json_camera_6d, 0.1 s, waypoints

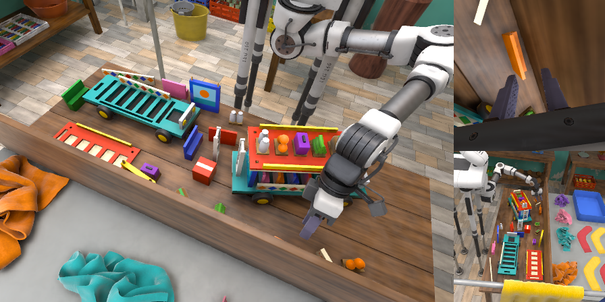R 181 172 565, -26 81 52, -40 40 -82, 32. Base. Camera 721, 6 -57 -82
{"arm": {"position": [0.181, 0.172, 0.565], "rotation": [0.881, 0.420, -0.219, -0.398, 0.404, -0.824], "gripper": 0.032}, "base": [0.000, 0.000, 0.000]}

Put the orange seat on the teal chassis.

{"arm": {"position": [0.179, 0.194, 0.598], "rotation": [0.881, 0.420, -0.220, -0.398, 0.403, -0.824], "gripper": 0.032}, "base": [0.000, 0.000, 0.000]}
